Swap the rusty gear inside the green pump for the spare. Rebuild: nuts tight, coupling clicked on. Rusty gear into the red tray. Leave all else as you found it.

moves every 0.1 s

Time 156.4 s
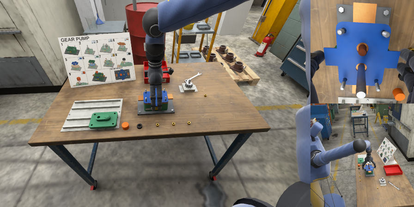C545 R504625388501600499505499400139t500418677i515579678m485579678e598491363 E488545

Rt500503500i500495500m500496500
Rt500499500i500501500m500500499
Rt500502501i500498501m500499500
Rt500506502i500495501m500496501
Rt500509503i500492502m500494502
Rt500508502m500494502
Rt500509501i500492501m500493501
Rt500509501m500493501
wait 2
R499497499
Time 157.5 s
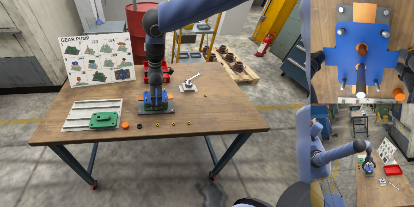C545 R504625388501600499505499400135t500419677i515577678m485577678e598491363 E488545

R499494499
R500486498
R500478498
R499473499
R499472499
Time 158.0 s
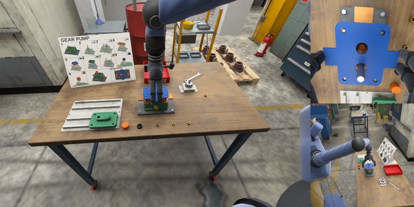C545 R504616388501600500505500400135t500419677i515577678m485577678e600488360 E488545

R499471499e504486491
R496471497e500485492
R482475493e488487497
R464480487500500500500e473489503
R448489482e459493508
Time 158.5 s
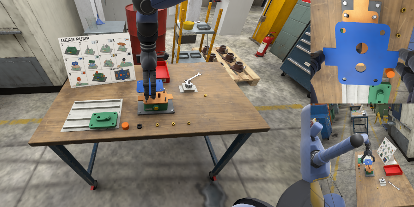C545 R497605386500600500505500400135t500419677i515577678m485577678e594480358 E488545

R440496479e451498511
R438503479e448503513
R439504479e447504511
R439505478e446506510
R439507477e446508508
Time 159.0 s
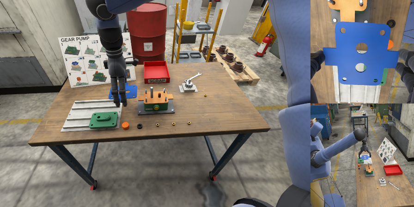C545 R463607375501600500505499400135t500419677i515577678m485577678e567480363 E488545

R439509478500499501500e445510506
R439511479e445512504
R440513479e444514503
R441514479e444515501
R441516479e444518499
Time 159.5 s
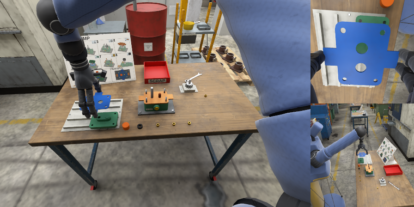C545 R433614365501600499506499400135t500419677i515577678m485577678e536485364 E488545

R442519479e444520497
R446523480e448522496
R453525483e454523496
R462527486e462525497
R471528490e470524499
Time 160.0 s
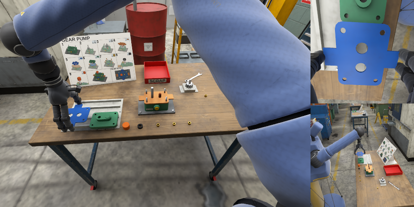C545 R408626357501600499506499400135t500419677i515577678m485577678e510495362 E488545

R484528494e481522502
R493526497e490519504
R499520499
R500513499
R501505500
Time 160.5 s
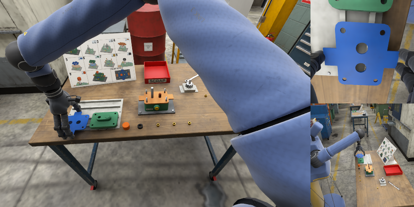C545 R405638356500600499506499400135t500419677i515577678m485577678e503504362 E488545

R501501499
hold
hold
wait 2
R500500499
hold
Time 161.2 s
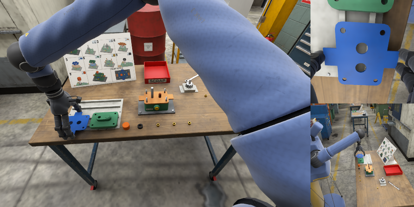C545 R405638356500600500506500400135t500419677i515577678m485577678e504504363 E488545

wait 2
R500499499t500504501i500496501m500497501
R500500499t500501500i500500501m500500501
Rt500499500i500502500m500502500
Rt500497500i500503500m500503500
Rt500496500i500503500m500503500
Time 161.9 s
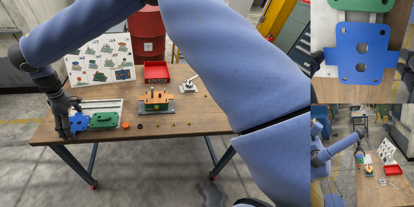C545 R405638356500600500506500400141t500416676i515579678m485580678e504504363 E488545

Rt500493500i500509500m500507500
Rt500496500i500507500m500506500
hold
hold
hold
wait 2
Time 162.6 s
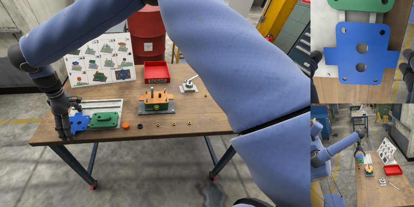C545 R405638356500600500506500400152t500411676i515587678m485587678e504504363 E488545

R500488499t500510500i500491500m500492500
R502476500t500513500i500487500m500488500
R509464502t500512500i500488500m500489500
R519459505t500508500i500489500m500489500e525474499
R534461510t500505500i500489500m500489500e538474503
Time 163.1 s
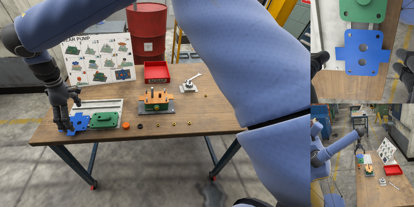C545 R409626357500600500506500400125t500426677i515573678m485573678e510496362 E488545

R547468515500500500500t500504500i500495500m500490500e550476506
R556476519t500506500i500495500m500496500e557481508
R559481519t500503500i500499500m500501500e558485508
R560486519t500506501i500490500m500493500e558489507
R560489519500501499500t500500499i500498500m500498500e558492505
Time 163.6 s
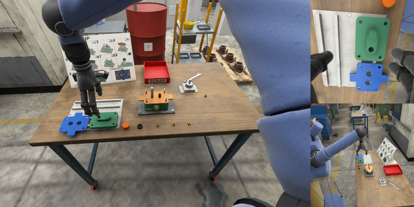C545 R440614367499600500506500400106t500433677i515562678m485563678e539486365 E488545

R560492519t500505500i500496500m500496500e557495503
R559493520t500501500i500503500m500502500e557496501
R561496520e557497499
R560498519e556499497
R560499519e555501495
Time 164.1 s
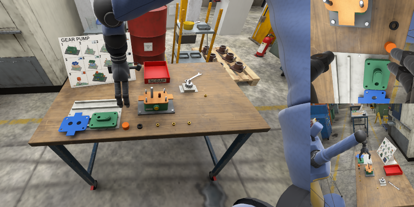C545 R472611377499600500505500400106t500434677i515563678m485563678e569483364 E488545

R560501519e554503494
R559504518e552506494
R555506518e547507493
R548510516e540509494
R539513512e531511497
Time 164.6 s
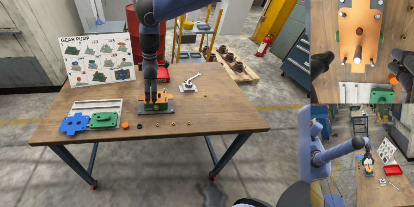C545 R498614386499600500505500400106t500434677i515563678m485563678e596485360 E488545

R524519507e517514502
R511524503e505517507
R502523500e499515508
R499516499
R499508499
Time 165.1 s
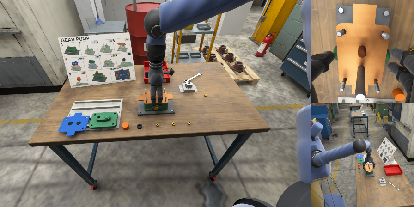C545 R505626388500600500505500400106t500434677i515563678m485563678e599492362 E488545

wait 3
Rt500501500
Rt500502499
R498499498
hold
hold
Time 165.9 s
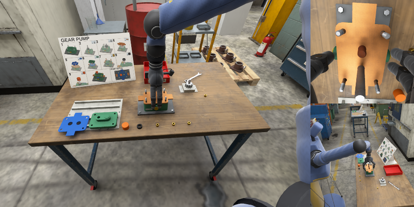C545 R504626388500600500505500400106t500435676i515563678m485563678e599492363 E488545

hold
R499498499i500495500m500496500
R498498499t500501501
R498498499i500495500
Ri500495500m500496500
Ri500495500m500496500
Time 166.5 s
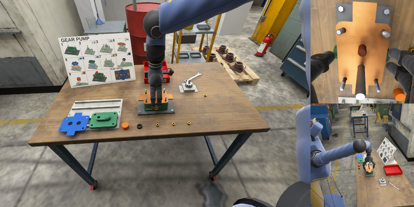C545 R504626388500600500505500400101t500435677i515558678m485559678e599492363 E488545

Ri500495500m500496500
Ri500495500m500496500
Ri500499500m500496500
Rm500496500
Rm500500499
Rt500516500i500490500m500491500
Rt500530498i500480498m500481498
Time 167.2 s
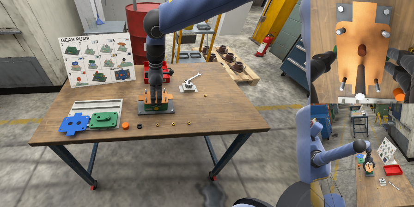C545 R504626388500600500505500400090t500441677i515555678m485553678e599492363 E488545

Rt500539494i500471496m500473496
Rt500533495m500474496
Rt500535494i500468495m500470495
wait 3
R500498500
hold
hold
R499497500
hold
R499495500
R500492500
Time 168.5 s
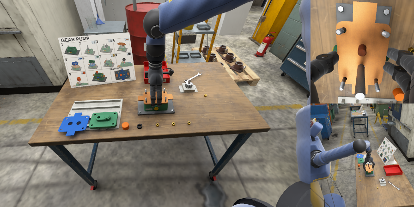C545 R504626388500600500506500400086t500445677i515554678m485552678e599492363 E488545

R500483500
R499473500
R499467499
R499465499e502483490
R499465499e503483489
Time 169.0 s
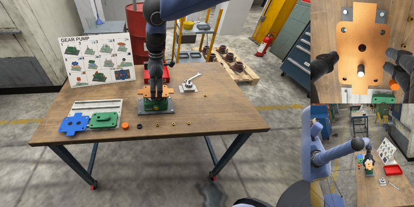C545 R504613388500600500505500400085t500444677i515552678m485552678e601486359 E488545

R496466499e500485491
R485466499e489485494
R470466500e475484499
R451475501e458489506
R438485502e445495511
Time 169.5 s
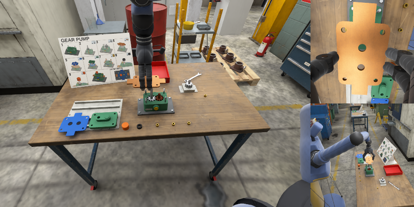C545 R493600389500600500505500400085t500444677i515552678m485552678e591478357 E488545

R432496502e439501513
R433501502e439505513
R435508502e441510513
R435513502e440515512
R438521501e442520511
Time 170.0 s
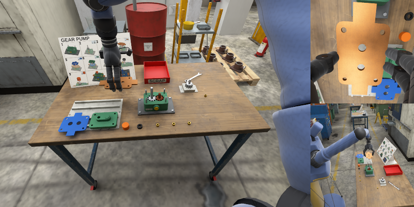C545 R456604391500600499505499400085t500444677i515552678m485552678e559480363 E488545

R441527501501500501500e444524510
R449535501e450529511
R458541501e459533511
R472542500e470532510
R483540500e480530509
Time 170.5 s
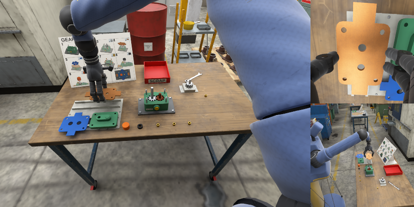C545 R435622392500600499505499400085t500444677i515552678m485552678e534494368 E488545

R492534500e489526509
R497528499e494522508
R500520499501500501500e497516506
R500514499e498512504
R500505499e499507502
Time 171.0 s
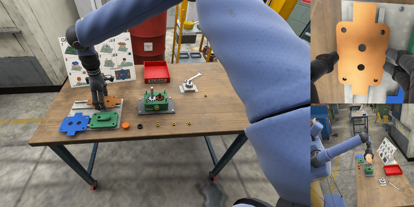C545 R433637392499600500505500400085t500444677i515552678m485552678e531503371 E488545

R500500499e499504501
Re499503501
hold
R500499499t500527496i500478497m500477497
R500500499t500509500i500492500m500492500
Rt500499500i500501500m500501500
Rt500498500i500502500m500502500
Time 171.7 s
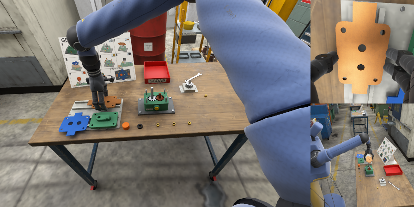C545 R433638392499600500505500400089t500442677i515554678m485554678e531504372 E488545

Rt500497500i500503500m500503500
Rt500497500i500504500m500504500
Rt500492500i500510500m500510500
Rt500494500i500508500m500508500
hold
R499499499
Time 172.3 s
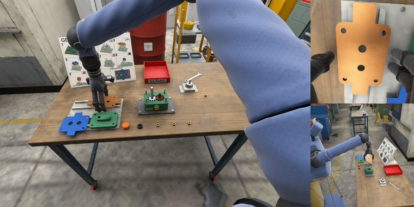C545 R433638392499600500505500400106t500435677i515563678m485563678e531504372 E488545

hold
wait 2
R499488498t500512500i500492500m500492500
R501475498t500516500i500488500m500489500
R510462498t500513500i500488500m500489500e512476493
R521458498t500505500i500488498m500488499
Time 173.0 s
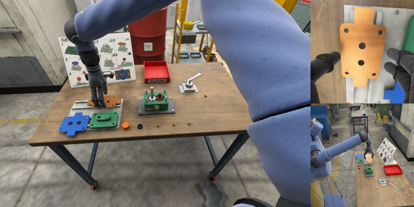C545 R434632392499600500505500400086t500447677i515555678m485556678e534498370 E488545

R537459497t500501500i500488492m500488493
R551466497t500502500i500488488m500488489
R560472497t500509492i500487485m500487484e556480495
R563478496499500499500t500512487i500489489m500489488e557482493
R563482496t500512484i500490494m500490493e557486492
